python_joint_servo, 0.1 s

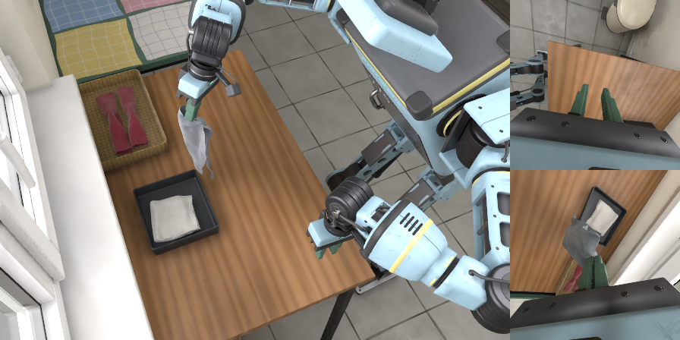R joints 132 24 -83 86 85 -93 -69, 599 -101 305, 32 2 -95, 71 65 26, 2. L joints 118 63 -88 128 86 -89 -24, 422 265 152, 10 -1 -100, 100 0 10, 25. Torso joints 380. Base. Camera 751 629 1148, -22 -52 -83, -92 39 0
right.servo_j([2.309, 0.419, -1.450, 1.501, 1.489, -1.629, -1.208])
right.gripper.move(0.002)
left.servo_j([2.065, 1.092, -1.527, 2.240, 1.503, -1.555, -0.426])
left.gripper.move(0.025)
torso.move(0.380)
base.move(0.000, 0.000, 0.000)

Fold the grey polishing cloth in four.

right.servo_j([2.303, 0.476, -1.432, 1.573, 1.534, -1.658, -1.321])
right.gripper.move(0.000)
left.servo_j([2.066, 1.092, -1.527, 2.240, 1.503, -1.556, -0.425])
